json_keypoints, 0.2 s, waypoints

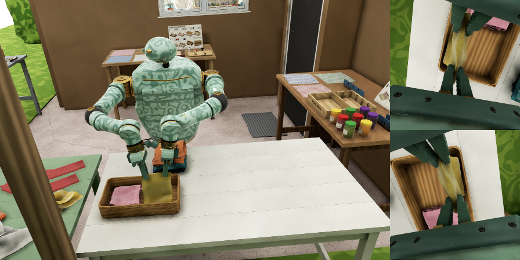R 620 -100 978, 16 19 -97, 99 -3 16, 10. L 615 -19 979, 16 -20 -97, -99 -1 -16, 8. Base. Camera 1639 85 1736, -88 3 -48, 6 100 -5
{"right": {"points": [601.4, -122.9, 1094.0, 605.5, -99.3, 975.4, 635.5, -100.2, 980.2]}, "left": {"points": [596.0, 4.3, 1094.9, 601.7, -19.3, 976.5, 629.2, -18.9, 981.1]}, "base": [0.0, 0.0, 0.000]}

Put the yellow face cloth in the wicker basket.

{"right": {"points": [594.0, -122.8, 1088.9, 598.9, -99.5, 970.5, 624.4, -100.4, 974.2]}, "left": {"points": [589.1, 4.3, 1090.7, 594.7, -18.9, 972.4, 619.2, -18.8, 976.2]}, "base": [0.0, -0.1, 0.000]}
